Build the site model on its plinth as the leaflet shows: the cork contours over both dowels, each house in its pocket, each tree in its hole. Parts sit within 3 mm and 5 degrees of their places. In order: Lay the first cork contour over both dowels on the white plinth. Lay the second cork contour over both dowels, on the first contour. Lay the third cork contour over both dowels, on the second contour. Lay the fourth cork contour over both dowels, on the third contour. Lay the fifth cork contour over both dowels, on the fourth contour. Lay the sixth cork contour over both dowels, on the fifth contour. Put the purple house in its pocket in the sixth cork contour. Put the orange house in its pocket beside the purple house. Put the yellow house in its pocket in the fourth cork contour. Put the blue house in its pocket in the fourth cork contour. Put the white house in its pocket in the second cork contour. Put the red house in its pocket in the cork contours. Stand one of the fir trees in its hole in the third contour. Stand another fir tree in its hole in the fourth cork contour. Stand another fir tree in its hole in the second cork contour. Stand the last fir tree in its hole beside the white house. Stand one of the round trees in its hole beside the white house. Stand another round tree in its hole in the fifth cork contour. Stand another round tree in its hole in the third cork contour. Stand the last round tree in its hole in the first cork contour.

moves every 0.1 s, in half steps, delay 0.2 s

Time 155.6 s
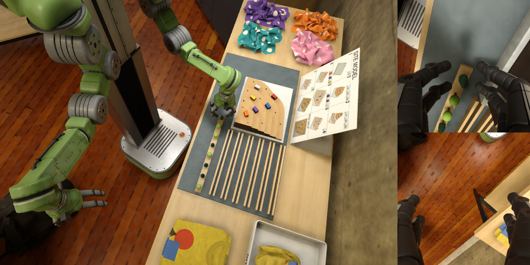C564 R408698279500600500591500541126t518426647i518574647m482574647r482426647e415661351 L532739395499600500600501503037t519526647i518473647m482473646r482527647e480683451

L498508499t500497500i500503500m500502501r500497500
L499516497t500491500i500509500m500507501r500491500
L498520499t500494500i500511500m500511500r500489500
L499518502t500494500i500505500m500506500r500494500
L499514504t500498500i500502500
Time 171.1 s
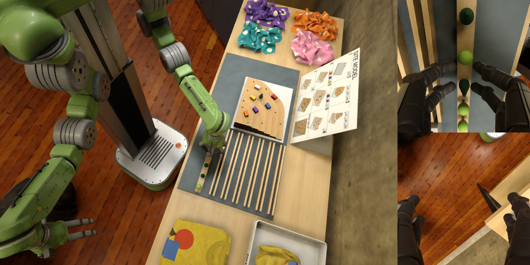C564 R403698257500600500591500541126t518426647i518574647m482574647r482426647e409661329 L520744350499600500405500531021t519519646i518483646m482481646r482518646e480672416

Lt500495498i500508497m500508497r500492497
L499498502t500499499i500502499m500502499r500498499
L499496502t500496499i500505498m500506498r500494498
L499492502t500495499i500507498m500510497r500491497
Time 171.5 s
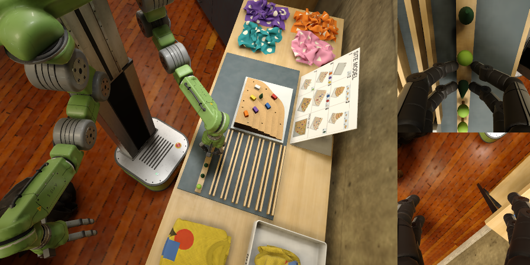C564 R403698257500600500591500541126t518426647i518574647m482574647r482426647e409661329 L520744350499600500405500531012t519515645i518487645m482484646r482515646e480672416

L499488502
L499484504i500504499
L499484504t500504502i500492503m500499501r500501501
L501482503t500505502
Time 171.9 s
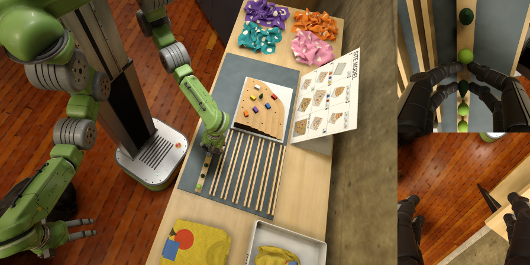C564 R403698257500600500591500541126t518426647i518574647m482574647r482426647e409661329 L520742350500600499405500531002t519511645i518493643m482485646r482515646e480672416

L509474505500494500500r500501501
L518464510500488500500
L541454521500474500500
L566450530500458500500
